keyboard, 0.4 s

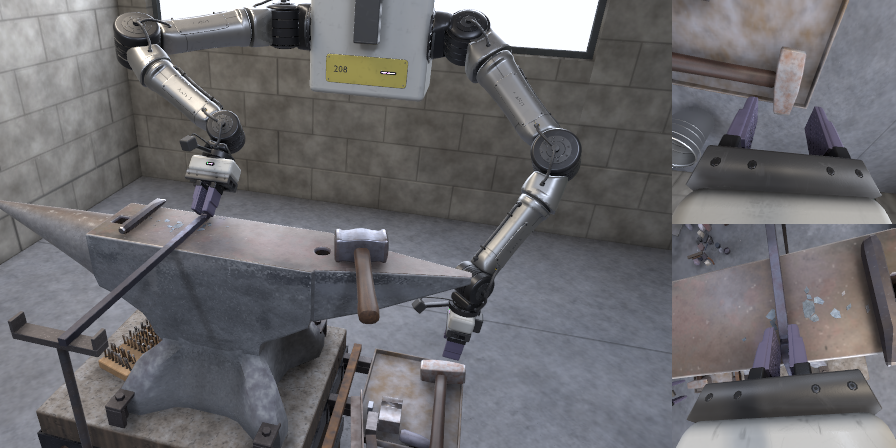R -253 469 972, -18 71 -68, -97 0 26, 14. L 301 799 967, -11 99 0, 22 2 98, 60. Base. Camera 914, 2 45 89, 100 -4 0

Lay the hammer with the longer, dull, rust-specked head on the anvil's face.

R> x13 L> a9 f13 w2
